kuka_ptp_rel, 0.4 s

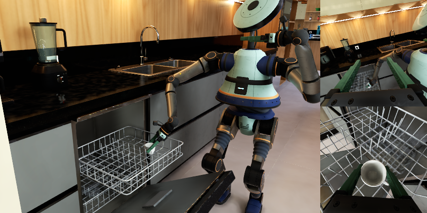R joints 54 45 -105 74 -161 59 123, 492 -423 557, 44 -50 -74, -75 -66 0, 65. L joints 68 32 -15 100 -52 79 -29, 366 81 1224, -17 -98 -7, -98 17 -10, 80. Torso joints 238. Camera 1644 483 1288, -78 -55 -30, -58 81 1

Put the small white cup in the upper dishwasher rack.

R: PTP_REL {A1 -1.08, A2 -1.45, A3 0.13, A4 -2.43, A5 -0.43, A6 -1.01, A7 0.47}
R: GRIP(58.3)
